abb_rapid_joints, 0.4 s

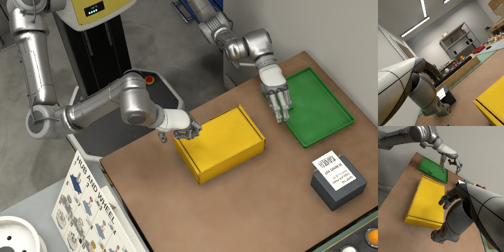R joints 58 32 -28 101 73 -91 -7, 667 -73 194, -2 -3 -100, 37 93 -4, 66, tips 12 11 134, 25 95 136, 7 92 136, -11 44 71. L joints 28 17 -6 108 17 -56 5, 763 224 157, 60 -15 -78, -75 24 -62, 64, tips 12 -12 134, 25 -92 136, 7 -92 135, -11 -44 71. Torso joints 688. Base. Camera 1463 -476 1646, -47 26 -85, 56 83 -5
T_ROB_R: MoveAbsJ [58.3,32.1,-28.4,100.6,72.8,-91.0,-6.6], vmax, fine, tool0;
T_ROB_R: g_MoveTo 66.2;
T_ROB_R: Set_thumb [12.1,11.1,134.2];
T_ROB_R: Set_index [25.2,95.2,135.8];
T_ROB_R: Set_middle [6.9,91.7,135.7];
T_ROB_R: Set_ring [-11.1,43.6,70.9];
T_ROB_L: MoveAbsJ [28.3,16.7,-5.6,107.7,17.4,-56.2,5.0], vmax, fine, tool0;
T_ROB_L: g_MoveTo 63.9;
T_ROB_L: Set_thumb [12.2,-11.7,134.0];
T_ROB_L: Set_index [25.5,-91.7,135.7];
T_ROB_L: Set_middle [6.6,-91.9,135.3];
T_ROB_L: Set_ring [-10.7,-43.6,71.3];
Set_torso [688.5];
Set_base [0.0,0.0,0.0];

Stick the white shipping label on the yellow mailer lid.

T_ROB_R: MoveAbsJ [60.8,28.2,-30.2,88.1,74.2,-86.7,-19.8], vmax, fine, tool0;
T_ROB_R: g_MoveTo 42.7;
T_ROB_R: Set_thumb [14.1,22.0,134.1];
T_ROB_R: Set_index [25.2,82.0,135.8];
T_ROB_R: Set_middle [6.9,80.1,135.8];
T_ROB_R: Set_ring [-11.1,43.6,71.0];
T_ROB_L: MoveAbsJ [31.5,10.8,-0.6,86.2,1.3,-29.2,10.5], vmax, fine, tool0;
T_ROB_L: g_MoveTo 42.1;
T_ROB_L: Set_thumb [14.2,-21.2,134.0];
T_ROB_L: Set_index [25.5,-80.3,135.1];
T_ROB_L: Set_middle [6.6,-80.2,134.8];
T_ROB_L: Set_ring [-10.6,-43.4,70.6];
Set_base [-0.1,0.0,0.0];
